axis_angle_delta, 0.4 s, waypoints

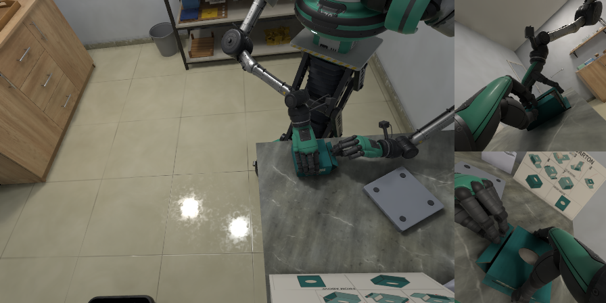R 365 160 36, -6 14 -99, 71 70 5, 96, tips 16 -22 118, 22 110 122, 4 106 125, -12 105 122, -29 106 101. L 305 220 51, 58 -62 -53, -36 38 -85, 5, tips 16 -33 123, 23 -52 125, 6 -54 124, -10 -42 60, -21 -40 55. Base. Camera 854 318 834, -35 -43 -83, -65 75 -12

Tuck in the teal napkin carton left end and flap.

right position: 0.0 -0.1 -0.6; rotation: -0.59 0.77 -0.24 0.5; thumb: -0.2 0.5 0.2; index: 0.0 -1.1 0.4; middle: 0.0 -0.3 0.0; ring: 0.0 -0.5 0.1; little: 0.0 0.0 0.0
left position: 0.1 0.0 -0.4; rotation: -0.06 0.99 0.14 0.2; gripper: 0.1; thumb: 0.0 -0.4 0.0; index: -0.1 0.4 -0.1; middle: 0.0 0.5 -0.1; ring: -0.1 0.0 0.1; little: 0.0 0.0 0.0
base: 0.0 0.0 0.0
